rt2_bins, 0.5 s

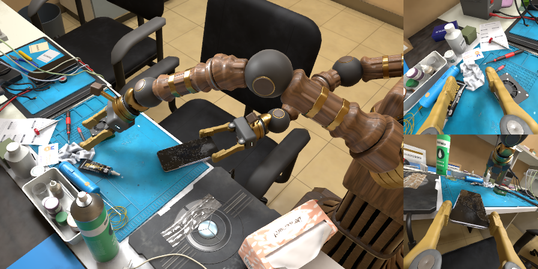R 442 361 17, 40 91 -9, 91 -41 0, 76. L 658 597 80, 49 64 -59, 79 -61 0, 59. Camera 26 848 783, 45 -49 -75, -72 -69 2

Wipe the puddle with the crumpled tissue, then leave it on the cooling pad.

0 128 128 128 128 129 128 66 130 130 127 129 127 128 104
